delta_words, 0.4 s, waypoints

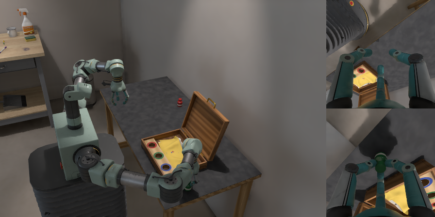R 162 1161 1038, 0 100 0, -69 0 72, 21, tips 0 -20 147, 17 10 146, -14 8 147. L -247 996 1527, 0 100 0, -32 0 95, 46, tips 0 31 147, 27 -15 147, -27 -16 147. Base. Camera 1217, 1 56 83, 100 -3 0

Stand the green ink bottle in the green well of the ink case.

R left 7 up 65 away 10 tipaway 0 close 15t500504498i495496498m505497497 L right 0 close 1t500500500i500500500m500500500
